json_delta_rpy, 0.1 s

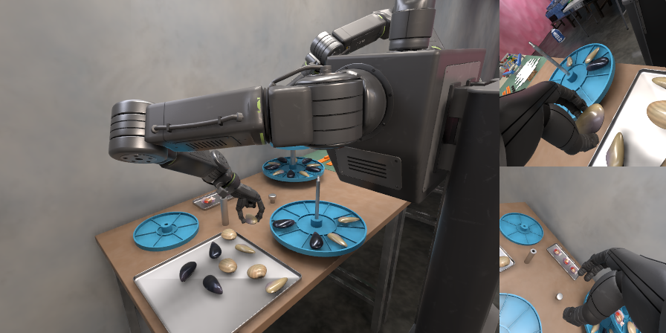R 414 -119 412, 0 0 -100, 98 17 0, 49, tips 13 9 104, 20 70 105, 5 70 105, -8 34 55, -18 33 50. L 390 97 130, 0 1 -100, 42 91 1, 28, tips 13 -19 104, 20 -59 105, 5 -58 105, -8 -34 51, -18 -34 46. Base. Camera -157 557 566, 71 -61 -35, -66 -75 -5

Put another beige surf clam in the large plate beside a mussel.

{"left": {"position": {"x": 2.5, "y": -21.1, "z": -1.4}, "rotation": {"roll": 0.3, "pitch": 0.0, "yaw": 5.0}, "grip": 0.16, "thumb": {"thumb_x": -1.0, "thumb_y": -1.3, "thumb_z": -0.2}}}
